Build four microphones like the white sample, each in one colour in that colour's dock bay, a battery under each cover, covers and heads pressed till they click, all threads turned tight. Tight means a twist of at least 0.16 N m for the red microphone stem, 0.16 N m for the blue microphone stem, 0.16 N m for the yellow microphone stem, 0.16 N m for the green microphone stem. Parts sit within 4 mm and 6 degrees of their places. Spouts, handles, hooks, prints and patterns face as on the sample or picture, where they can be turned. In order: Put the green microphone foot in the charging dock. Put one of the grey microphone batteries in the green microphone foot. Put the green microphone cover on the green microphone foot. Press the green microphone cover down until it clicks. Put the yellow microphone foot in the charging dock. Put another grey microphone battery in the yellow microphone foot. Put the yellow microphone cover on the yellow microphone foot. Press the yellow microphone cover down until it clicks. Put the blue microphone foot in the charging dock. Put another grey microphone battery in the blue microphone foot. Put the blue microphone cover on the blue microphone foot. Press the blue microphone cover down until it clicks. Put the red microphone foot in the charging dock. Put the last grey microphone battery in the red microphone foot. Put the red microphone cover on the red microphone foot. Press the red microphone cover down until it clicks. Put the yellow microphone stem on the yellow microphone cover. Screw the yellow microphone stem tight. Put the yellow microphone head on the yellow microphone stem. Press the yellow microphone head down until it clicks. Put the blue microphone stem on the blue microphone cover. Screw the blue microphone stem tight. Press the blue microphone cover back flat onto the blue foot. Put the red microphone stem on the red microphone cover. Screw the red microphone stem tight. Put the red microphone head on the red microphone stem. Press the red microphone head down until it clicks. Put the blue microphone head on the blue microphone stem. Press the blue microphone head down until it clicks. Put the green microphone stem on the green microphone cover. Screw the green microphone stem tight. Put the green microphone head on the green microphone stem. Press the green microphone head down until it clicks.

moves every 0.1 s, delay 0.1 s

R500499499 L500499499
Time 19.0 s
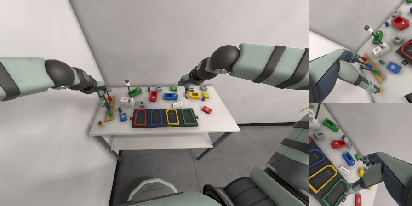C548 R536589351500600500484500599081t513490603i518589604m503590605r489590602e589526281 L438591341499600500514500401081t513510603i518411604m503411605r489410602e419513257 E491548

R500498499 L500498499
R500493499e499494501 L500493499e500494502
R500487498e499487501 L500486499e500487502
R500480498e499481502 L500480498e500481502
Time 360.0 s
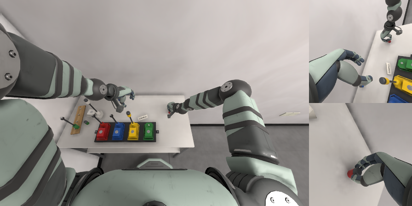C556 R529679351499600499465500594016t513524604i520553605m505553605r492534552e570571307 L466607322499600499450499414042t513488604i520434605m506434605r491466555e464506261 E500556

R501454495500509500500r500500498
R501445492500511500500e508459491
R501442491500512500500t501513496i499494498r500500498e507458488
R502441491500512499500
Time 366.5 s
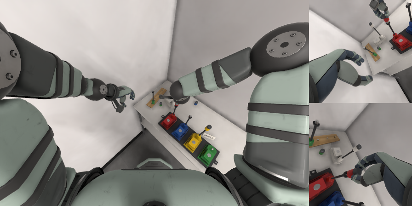C556 R533628336502600499541500591016t512523604i520552605m505552605r492536546e558527294 L466607322499600499450499414042t513488604i520434605m506434605r491466555e465506262 E500556

R500504499
R500505498
R500505499
R500503499
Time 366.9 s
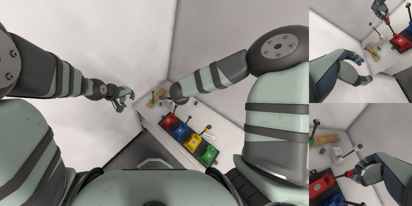C556 R533629336501600499541500591016t513524604i520553606m505552605r492536546e557528295 L466607322499600499450499414042t513488604i520434605m506434605r491466555e465506262 E500556

hold
hold
R500503498t503522492i499489496m499489495r500500501
R499506499t505534484i498483493m499483491
R499508499t505538479i497481491m499481489
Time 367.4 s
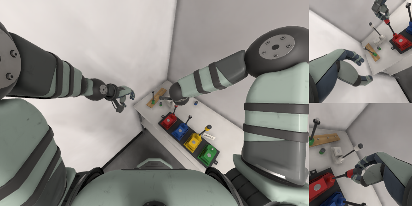C556 R533630337501600499541500591016t513524604i520553605m505552605r492536547e557529296 L466607322499600499450499414042t513488604i520434605m506434605r491466555e465506262 E500556

R500511498t505538479i496481492m499480489
R500513498
R500515498i499480491
R501509498
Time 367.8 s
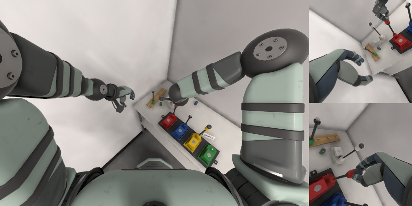C556 R533632337501600500541499591014t512526604i514553605m502552605r492536547e556530297 L466607323499600499450499414042t513488604i520434605m506434605r491466555e465506263 E500556

R502502497
hold
hold
R501502497
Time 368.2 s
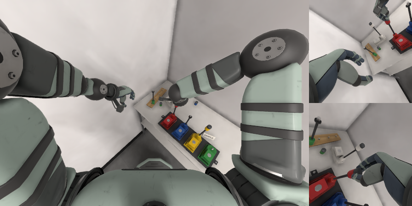C556 R533632337501600500541500591014t513526604i514553605m502551605r492536547e556530297 L466607323499600499450499414042t513488604i520434605m506434605r491466555e465506262 E500556

hold
Rt503529486i503483493m502484492
Rt501511497i501494499m501495498
Rt500499500i499500500m500501500
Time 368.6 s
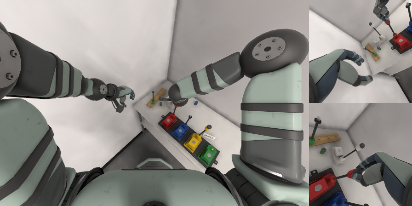C556 R533632337501600500541500591014t513526604i515553605m501551605r492536547e556530297 L466607322499600499450499414042t513488604i520434605m506434605r491466555e465506262 E500556

Ri498501500
R501502498m500502500
Rt500500499i499500499m500502500
Rt500498499i498502499m500504500
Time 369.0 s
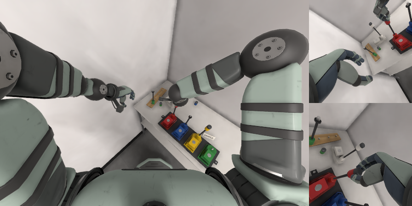C556 R533632337501600499541500591018t514523604i515555605m501553605r492536547e556530297 L466607322499600499450499414042t513488604i520434605m506434605r491466555e465506262 E500556

Rt499493500i499507500m501508500r500499502
Rt499492500i502509500m502508500r500499504
Rt499495501i505508501m503505501r500499504
R500498499t500499501i504502501r500499505
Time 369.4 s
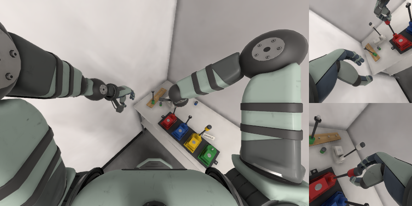C556 R533633336501600499541500591032t513517604i515563605m503561605r492535550e556530297 L466607322499600499450499414042t513488604i520434605m506434605r491466555e465506262 E500556

R499494499i503498500m502500500r500499504
R498490499i502496500
R499487499500499501500t500501500r500500502
R501486499
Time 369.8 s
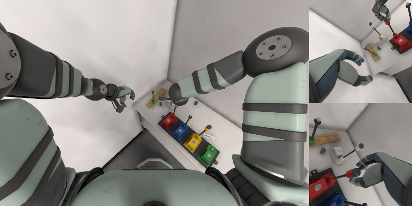C556 R533630336501600499541500591032t513517605i519562605m505561605r492534554e556529296 L466607322499600499450499414042t513488604i520434605m506434605r491466555e465506262 E500556

R502487499r500500501
R501490498
R500494499
hold
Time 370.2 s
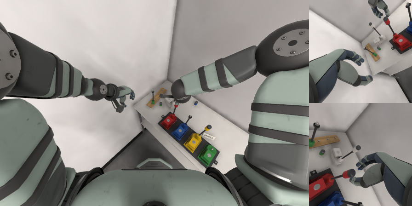C556 R533625336500600499540501592031t513518605i520561605m505561605r492534555e558526293 L466607322499600499450499414042t513488604i520434605m506434605r491466555e464506262 E500556

hold
hold
Rt500502500i500498500m500499500
Rt500505500i500494500m500495500
Rt500508500i500491500m500492500
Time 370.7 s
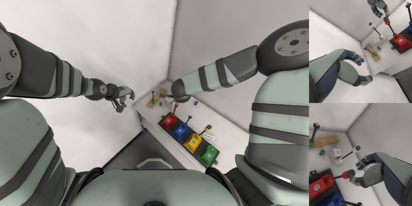C556 R533625336500600499540501592029t513518605i520560605m505561605r492534555e559526293 L466607322499600499450499414042t513488604i520434605m506434605r491466555e465506262 E500556

Rt500511500i500489500m500489500
Rt499505500i500494500m500495500
Rt500504500i500495500m500495500
Rt500501500m500499500
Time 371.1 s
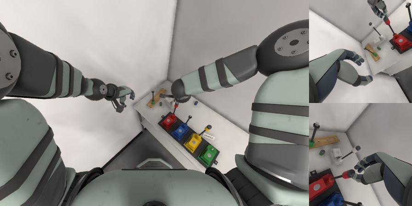C556 R533625336501600499540501592011t513527605i520550606m505551605r492534555e559526293 L466607322499600499450499414042t513488604i520434605m506434605r491466555e465506262 E500556

Rt501513495i499492497m500493497r500500499
Rt500501500i500499500m500499500r500499500
Rt500505498i500498499m500498499r500499500
Rt502515494i499493497m500494497r500500498
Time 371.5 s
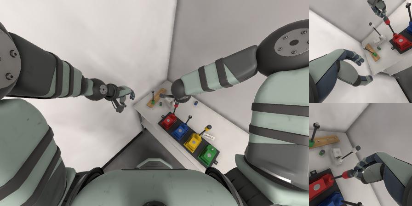C556 R533625336501600499540501592001t513533603i520545605m505547604r492533555e559526293 L466607322499600499450499414042t513488604i520434605m506434605r491466555e465506262 E500556

R501503499500501501500t500497501i500502500m500501501r500501500
R501507499t500502500i499499500m500499500
R501508499t499493503i500504501m500503502
R500507499m500502501r500500501e500508506
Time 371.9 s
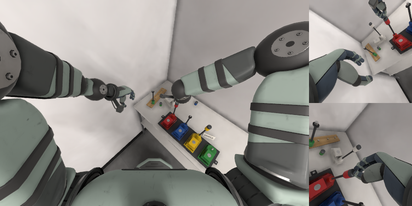C556 R533627336500600499541501591000t513535603i519545604m505546604r492534555e559527293 L466607322499600499450499414042t513488604i520434605m506434605r491466555e465506262 E500556

R499508499
R500511498500500500500t500495502
R501514499t500494502
R501517499t501492502
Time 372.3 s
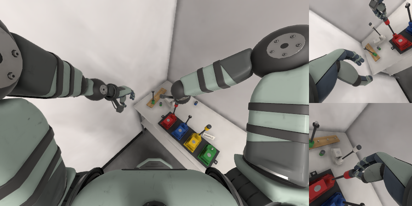C556 R533628338499600501541500591000t512535603i520548605m505548605r492534556e559528296 L466607323499600500450499414042t513488604i520434605m506434605r491466555e465506263 E500556

Rt501491502
R501516499t501490503
R501511499t501494502
R501505498t502506498i499495498m500495498r500500498
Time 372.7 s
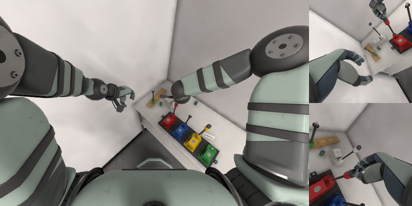C556 R533628339499600501541500591001t512535602i520548605m505548605r492534556e559529297 L466607323499600500450499414042t513488604i520434605m506434605r491466555e465506264 E500556

R501499498t503517492i498489496m500490495
R500493498t504524488i497487494m499488493r500500497
R500492498t503518491i498491496m499492495
Rt500490504i501504502m500505503r500500502
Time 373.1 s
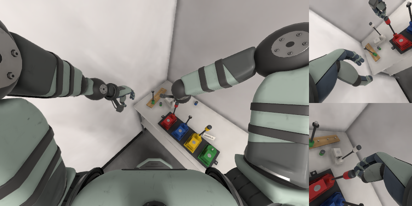C557 R533626337499600499541501591000t513541600i519545604m505543602r492534553e559527293 L466607322499600499450499414042t513488604i520434605m506434605r491466555e464506261 E500556

Rt500489504
hold
hold
hold
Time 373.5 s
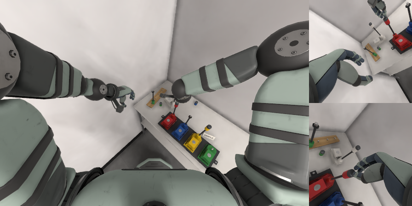C556 R533626337500600499541501591004t513532604i520548606m505548605r492534555e560526293 L466607322499600499450499414042t513488604i520434605m506434605r491466555e465506262 E500556

hold
hold
hold
hold
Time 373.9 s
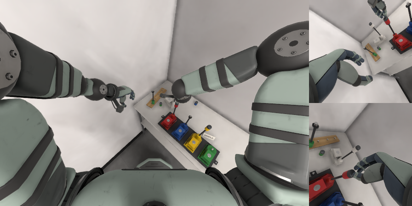C556 R533626337500600499541501591005t513531604i520548606m505548605r492534556e559526293 L466607322499600499450499414042t513488604i520434605m506434605r491466555e465506262 E500556

R499499498500500499500
hold
hold
hold
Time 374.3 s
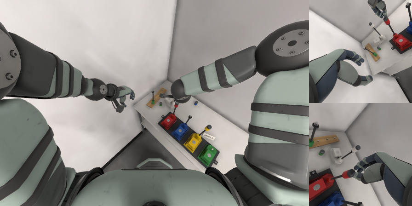C556 R533626336500600499541501591005t513531604i520548606m505548605r492534556e559526293 L466607322499600499450499414042t513488604i520434605m506434605r491466555e465506262 E500556

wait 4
R500499498
hold
hold
hold
R505491502500499500500t500497500i500503500m500503500
R512485507500497500500t500493500i500507500m500507500
R526496516500495500500t500490500i500510500m500510500
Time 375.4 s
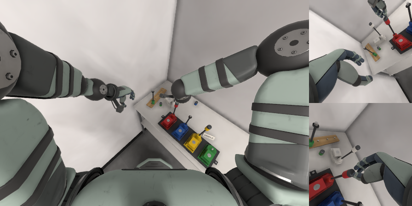C556 R534625337501600499540501592006t512530604i520549606m505548605r492534556e560525292 L466607322499600499450499414042t513488604i520434605m506434605r491466555e465506262 E500556

R537514522500494500500t500488500i500511500m500511500
R543529526500494500500t500489500i500510500m500511500
R542534527500493501500
R541537526500493500500m500504500
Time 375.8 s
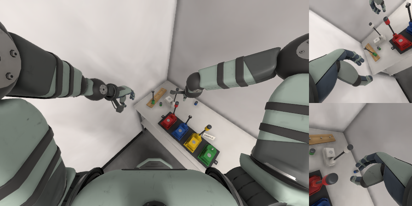C556 R547628346500600499533501594030t512518604i520560606m505560605r492534556e573530293 L466607323499600499450499414042t513488604i520434605m506434605r491466555e464506262 E500556

R539537524501493500500
R539537523501493500500
R539536524501493500500
R539537524500493500500
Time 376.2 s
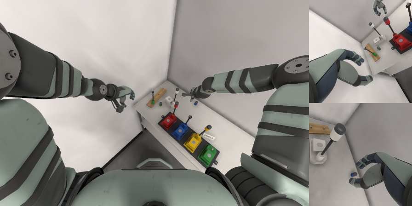C556 R563644356500600499524501597037t512514604i520564606m505564605r492534556e585543295 L466607322499600499450499414042t513488604i520434605m506434605r491466555e464506262 E500556

R538538524500493500500
R537539524501493500500
R534539522501493500500
R525534516501494500500
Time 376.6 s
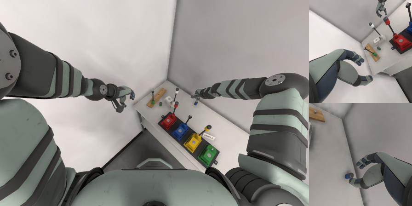C556 R579660367499600499514501599037t512514604i520564606m505564605r492534556e589558298 L466607322499600499450499414042t513488604i520434605m506434605r491466555e464506262 E500556

R516527510501496500500
R507515504501498500500
hold
hold
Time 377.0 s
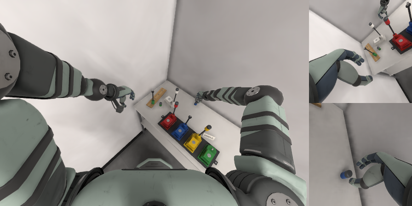C556 R587672372499600499508501600037t512514604i520564606m505564605r492534556e589571299 L466607322499600499450499414042t513488604i520434605m506434605r491466555e464506261 E500556

hold
R499499499
hold
R499504499
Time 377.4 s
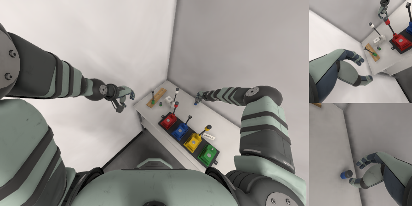C556 R587672372499600500508500600037t512514604i520564606m505564605r492534556e589571300 L466607322499600499450499414042t513488604i520434605m506434605r491466555e464506262 E500556

R498513499
R498521499500500499500
R498523499
R499517499
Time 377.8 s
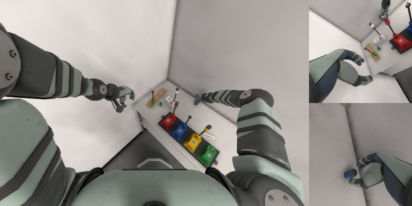C556 R587679372500600500508500600037t512514604i520564606m505564605r492534556e587575301 L466607322499600499450499414042t513488604i520434605m506434605r491466555e464506262 E500556

R499508499500500500500
hold
hold
hold
hold
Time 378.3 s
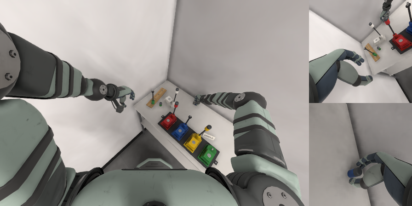C556 R587682372500600499508501600037t512514604i520564606m505564605r492534556e586580301 L466607322499600499450499414042t513488604i520434605m506434605r491466555e464506262 E500556

hold
R499498500
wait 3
Rt500504500i500495500m500496500
Rt500505500i500494500m500495500
Rt500505500i500494500m500495500
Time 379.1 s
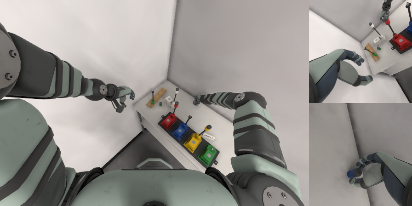C556 R587682373500600499508501600034t512516604i520562606m505563605r492534556e586580301 L466607322499600499450499414042t513488604i520434605m506434605r491466555e464506262 E500556

Rt500504500i500493500m500495500
Rt500504500i500493500m500495500
Rt500504500i500493500m500495500
Rt500504500i500493499m500495500
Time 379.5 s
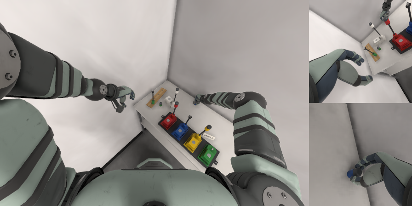C556 R587682373500600499508501600022t512521604i520554606m505556605r492534556e586580301 L466607322499600499450499414042t513488604i520434605m506434605r491466555e464506262 E500556

Rt500499500i500498499m500495500
Rm500495500
Rm500495500
Rt501506499i499497499m500499499
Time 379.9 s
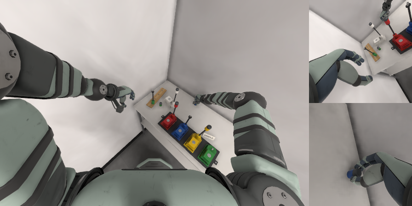C556 R587682373500600499508501600020t512519605i520552605m505551606r492534556e586580301 L466607322499600499450499414042t513488604i520434605m506434605r491466555e464506262 E500556

Rt501512498i499495499m500498498r500500498
Rt501513497i499495499
Rt501511498r500500497
R498493498500499500500i499494498m500496498
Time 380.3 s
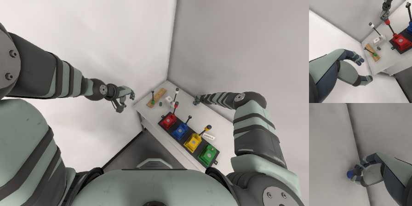C556 R587682373500600499508501600017t512522604i520551606m505552605r492534554e586580301 L466607322499600499450499414042t513488604i520434605m506434605r491466555e464506262 E500556

R498484497500498500500i499493498r500500498
R494472491500496500500r500500498e513473494
R487461480500491500500
R480455470500487500500r500500498
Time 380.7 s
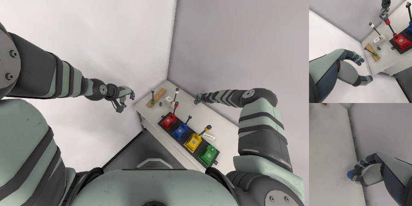C557 R585674370499600499503501600017t512522605i520551605m506552605r492534551e588574300 L466607322499600499450499414042t513488604i520434605m506434605r491466555e464506261 E500556

R476456463500486500500t501511497r500500498
R473458459500486500500t501512497i499493498m499495499r500500498
R472459458500485500500t501514496m499495498r500501498
R472460458499485500500r500501498
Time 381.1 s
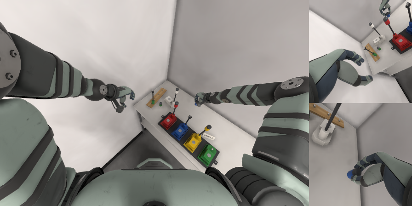C556 R576657355500600500483500599016t512522604i521551606m505552605r492534549e596554292 L466607322499600499450499414042t513488604i520434605m506434605r491466555e464506262 E500556

R472461458499485500500t502513497
R472461457499486500500i498492497m500495498r500501499
R471461457500486500500
R471462457500485500500e506473468
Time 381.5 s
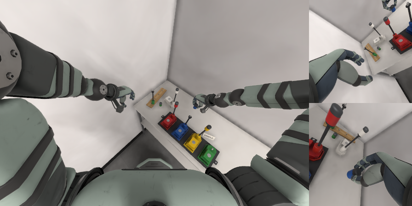C556 R565640338500600500463500593016t512523604i521551606m505551605r492536547e600539280 L466607322499600499450499414042t513488604i520434605m506434605r491466555e464506262 E500556

R472463457499485500500e504476467
R474471460499487500500
R478482467499489500500
R485492477499493500500
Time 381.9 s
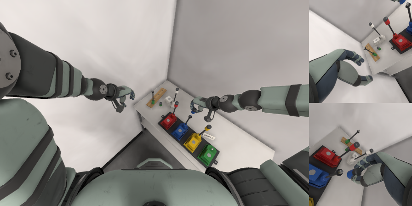C556 R554627322500600500446500584016t512522605i520550605m505551605r492536547e602528267 L466607323499600499450499414042t513488604i520434605m506434605r491466555e464506262 E500556

R492498489
R497500497500499500500
hold
hold
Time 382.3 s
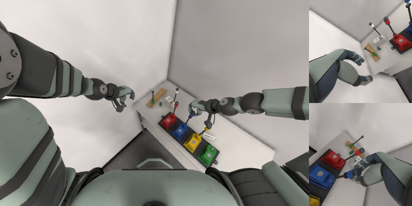C556 R551626317500600499442501581016t512522605i520550605m505551605r492536547e602526264 L466607323499600499450499414042t513488604i520434605m506434605r491466555e464506262 E500556

R500500500501500503500
R500502500501500505500
R500504500
R500506500
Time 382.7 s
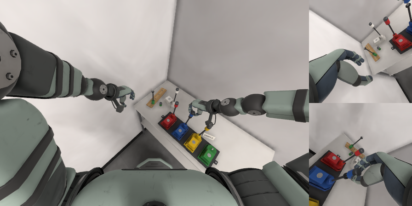C556 R552627318496600500442497581016t512522605i520550605m505551605r492536547e605529264 L466607322499600499450499414042t513488604i520434605m506434605r491466555e464506262 E500556

R499506499
R498505499
R498502499501500500500
hold
